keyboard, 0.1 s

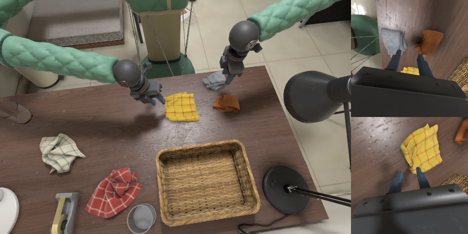R -81 659 354, 38 92 -1, 92 -38 -5, 35. L 205 618 448, 0 100 0, 9 0 -100, 43. Base. Camera 740, -1 92 40, 100 1 0

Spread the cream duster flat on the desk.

R> a9 r4 s2 e2 j2 z3
